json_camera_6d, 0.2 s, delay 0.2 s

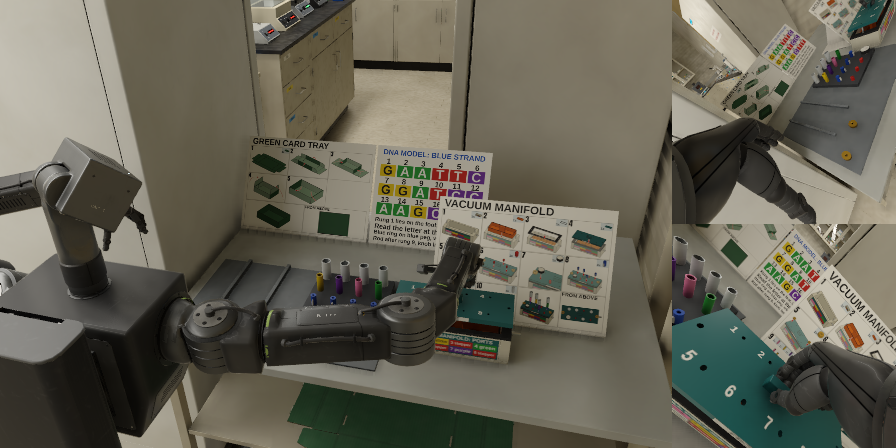R 271 165 1374, 5 86 51, 24 -51 83, 5, tips 13 30 104, 20 49 105, 5 48 106, -9 34 48, -16 29 51. L -491 33 1392, 4 86 50, -67 40 -63, 81, tips 13 10 103, 18 -89 104, 3 -90 105, -11 -90 102, -24 -88 86. Base. Camera 1780, -4 -86 -50
{"right": {"position": [0.271, 0.165, 1.374], "rotation": [-0.968, -0.083, 0.236, 0.244, -0.509, 0.826], "gripper": 0.005, "thumb": [0.013, 0.030, 0.104], "index": [0.020, 0.049, 0.105], "middle": [0.005, 0.048, 0.106], "ring": [-0.009, 0.034, 0.048], "little": [-0.016, 0.029, 0.051]}, "left": {"position": [-0.491, 0.033, 1.392], "rotation": [0.739, 0.309, -0.599, -0.672, 0.396, -0.626], "gripper": 0.081, "thumb": [0.013, 0.010, 0.103], "index": [0.018, -0.089, 0.104], "middle": [0.003, -0.090, 0.105], "ring": [-0.011, -0.090, 0.102], "little": [-0.024, -0.088, 0.086]}, "base": [0.000, 0.000, 0.000]}

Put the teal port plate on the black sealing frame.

{"right": {"position": [0.271, 0.170, 1.377], "rotation": [-0.969, -0.081, 0.235, 0.242, -0.511, 0.825], "gripper": 0.000, "thumb": [0.019, 0.069, 0.080], "index": [0.016, 0.029, 0.096], "middle": [0.004, 0.027, 0.093], "ring": [-0.009, 0.034, 0.048], "little": [-0.015, 0.029, 0.051]}, "left": {"position": [-0.492, 0.033, 1.392], "rotation": [0.739, 0.309, -0.599, -0.672, 0.396, -0.625], "gripper": 0.081, "thumb": [0.013, 0.010, 0.103], "index": [0.018, -0.089, 0.104], "middle": [0.003, -0.090, 0.105], "ring": [-0.011, -0.090, 0.102], "little": [-0.024, -0.088, 0.086]}, "base": [0.000, 0.000, 0.000]}
